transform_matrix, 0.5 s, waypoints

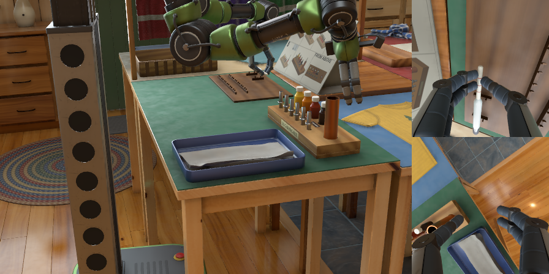R 562 -381 1017, 22 -1 -98, -36 -93 -7, 59, tips 0 -39 145, 12 37 146, -12 38 146. L 535 460 862, 27 3 -96, -96 -11 -27, 3, tips 0 9 145, 12 -11 146, -12 -11 147. Base. Camera 74 -1561 1389, 10 93 -36, 99 -12 -3
right matrix: 0.905 -0.364 0.220 0.562 -0.370 -0.929 -0.013 -0.381 0.208 -0.070 -0.976 1.017; gripper: 0.059; thumb: 0.000 -0.039 0.145; index: 0.012 0.037 0.146; middle: -0.012 0.038 0.146
left matrix: 0.116 -0.957 0.266 0.535 -0.993 -0.112 0.030 0.460 0.001 -0.268 -0.964 0.862; gripper: 0.003; thumb: 0.000 0.009 0.145; index: 0.012 -0.011 0.146; middle: -0.012 -0.011 0.147
base: 0.000 0.000 0.000

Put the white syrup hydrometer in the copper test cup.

right matrix: 0.905 -0.364 0.219 0.563 -0.370 -0.929 -0.012 -0.381 0.208 -0.070 -0.976 1.017; thumb: 0.000 -0.038 0.145; middle: -0.012 0.037 0.146
left matrix: 0.114 -0.839 0.533 0.536 -0.993 -0.112 0.037 0.443 0.028 -0.533 -0.846 0.919; gripper: 0.000; thumb: 0.000 -0.009 0.135; index: 0.012 0.002 0.140; middle: -0.012 0.006 0.139
